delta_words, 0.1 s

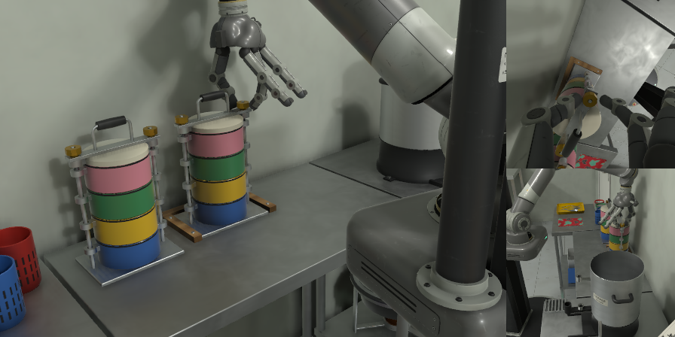R -35 305 1148, 5 100 -3, 86 -6 -50, 31, tips 0 -28 176, 30 124 158, 0 26 178, -30 122 159. Camera 559, -2 38 93, 100 4 0

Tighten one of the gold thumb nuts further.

R right 0 tipaway 0 open 1t500499500i500501499m500499500r500504496
